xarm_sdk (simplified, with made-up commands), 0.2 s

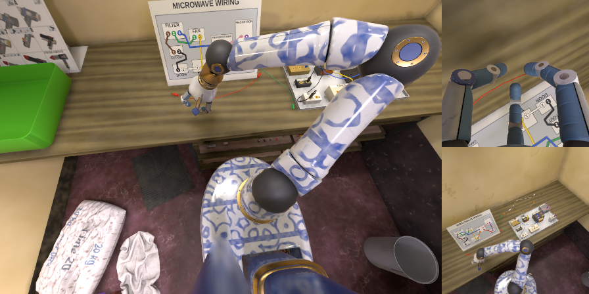R 415 190 943, 22 36 -91, 73 56 40, 28, tips 0 -22 147, 19 11 146, -19 11 146. Base. Head -7 66. Camera -1 144 1455, 41 -5 -91, -12 -99 0
arm.set_servo_cartesian([415.0, 190.1, 943.2, 156.2, -7.7, 131.0])
arm.set_gripper_position(169)
arm.move_thumb(0.0, -21.8, 146.6)
arm.move_index(19.0, 11.3, 146.4)
arm.move_middle(-19.4, 11.4, 146.4)
base.move(0.0, 0.0, 0.0)
head.move(-6.9, 65.9)

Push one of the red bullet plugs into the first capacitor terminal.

arm.set_servo_cartesian([406.4, 238.1, 933.5, 154.1, -15.1, 121.2])
arm.move_thumb(0.0, -22.4, 146.6)
arm.move_index(19.4, 11.2, 146.4)
arm.move_middle(-19.3, 11.4, 146.4)
base.move(0.0, -0.1, 0.0)
